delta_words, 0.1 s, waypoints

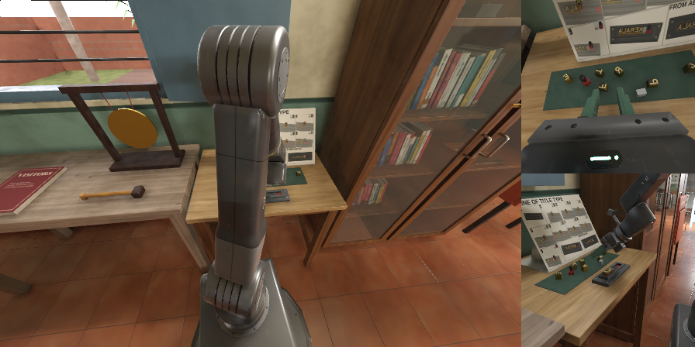R 11 541 590, -16 68 71, 99 11 11, 31. Camera 619, 0 67 75, 100 0 0

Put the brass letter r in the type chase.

R left 2 up 1 away 31 tipaway 1 cw 11 tipright 23
